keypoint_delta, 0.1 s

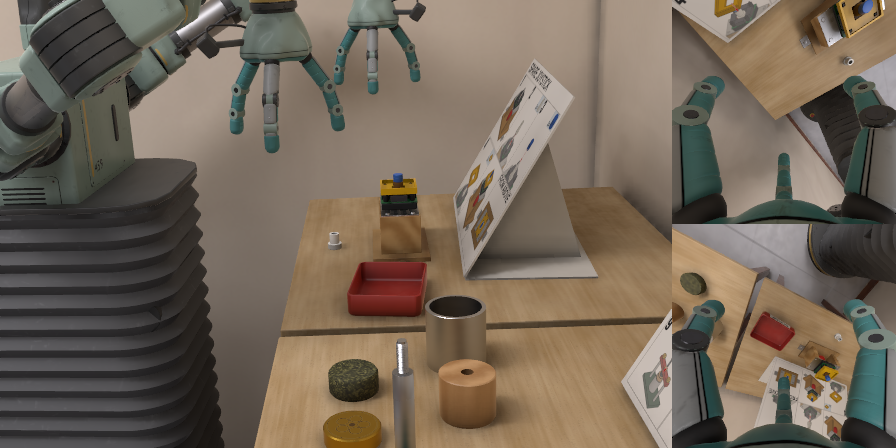R -82 216 1104, 0 100 0, 10 0 100, 141, tips 0 -78 147, 68 39 147, -68 39 147. L 58 218 1513, 0 100 0, -10 0 -100, 141, tips 0 79 147, 68 -39 147, -68 -39 147. Base. Camera 471, -2 30 95, 100 5 0

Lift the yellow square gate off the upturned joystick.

R500500500501500519497500480t500511500i491495500m509495500 L505517459505500520496500480t500489500i490506500m510506500 B500500500
